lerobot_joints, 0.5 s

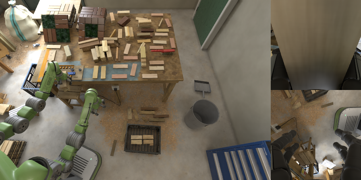R joints -6 6 70 40 111 159 -63, 560 -147 932, 0 0 -100, -100 0 0, 90, tips 18 -53 147, 18 53 147, -18 53 147, -18 -53 147. L joints 7 43 19 47 125 141 64, 660 264 899, 0 0 -100, -58 81 0, 43, tips 18 29 145, 18 -30 146, -18 -31 146, -18 29 146. Torso joints 667. Base. Camera 298 -577 2091, 42 17 -89, 40 -91 2
{"right_j1.pos": -5.8, "right_j2.pos": 6.1, "right_j3.pos": 70.4, "right_j4.pos": 40.1, "right_j5.pos": 110.9, "right_j6.pos": 158.5, "right_j7.pos": -63.4, "right_grip.pos": 71, "right_thumb_x.pos": 18.4, "right_thumb_y.pos": -53.1, "right_thumb_z.pos": 146.9, "right_index_x.pos": 18.4, "right_index_y.pos": 52.7, "right_index_z.pos": 146.8, "right_middle_x.pos": -18.4, "right_middle_y.pos": 52.7, "right_middle_z.pos": 146.8, "right_ring_x.pos": -18.4, "right_ring_y.pos": -52.7, "right_ring_z.pos": 146.8, "left_j1.pos": 6.5, "left_j2.pos": 43.0, "left_j3.pos": 19.4, "left_j4.pos": 47.4, "left_j5.pos": 125.0, "left_j6.pos": 141.4, "left_j7.pos": 64.0, "left_grip.pos": 34, "left_thumb_x.pos": 18.2, "left_thumb_y.pos": 28.8, "left_thumb_z.pos": 145.3, "left_index_x.pos": 18.4, "left_index_y.pos": -30.4, "left_index_z.pos": 146.0, "left_middle_x.pos": -18.4, "left_middle_y.pos": -30.8, "left_middle_z.pos": 146.1, "left_ring_x.pos": -18.4, "left_ring_y.pos": 28.6, "left_ring_z.pos": 145.8, "t1.pos": 666.8, "forward.pos": 0.0, "left.pos": 0.0, "turn_left.pos": 0.0}

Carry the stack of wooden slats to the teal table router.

{"right_j1.pos": -5.8, "right_j2.pos": 6.0, "right_j3.pos": 70.4, "right_j4.pos": 40.1, "right_j5.pos": 110.9, "right_j6.pos": 158.5, "right_j7.pos": -63.4, "right_grip.pos": 71, "right_thumb_x.pos": 18.4, "right_thumb_y.pos": -53.5, "right_thumb_z.pos": 146.9, "right_index_x.pos": 18.4, "right_index_y.pos": 53.5, "right_index_z.pos": 146.8, "right_middle_x.pos": -18.4, "right_middle_y.pos": 53.5, "right_middle_z.pos": 146.8, "right_ring_x.pos": -18.4, "right_ring_y.pos": -53.5, "right_ring_z.pos": 146.8, "left_j1.pos": 6.5, "left_j2.pos": 42.9, "left_j3.pos": 19.6, "left_j4.pos": 47.4, "left_j5.pos": 124.8, "left_j6.pos": 141.7, "left_j7.pos": 63.8, "left_grip.pos": 23, "left_thumb_x.pos": 18.9, "left_thumb_y.pos": 0.9, "left_thumb_z.pos": 133.4, "left_index_x.pos": 19.4, "left_index_y.pos": 6.5, "left_index_z.pos": 132.0, "left_middle_x.pos": -17.4, "left_middle_y.pos": 8.3, "left_middle_z.pos": 130.1, "left_ring_x.pos": -17.4, "left_ring_y.pos": -6.3, "left_ring_z.pos": 131.9, "t1.pos": 667.0, "forward.pos": 4.4, "left.pos": 8.2, "turn_left.pos": -0.1}
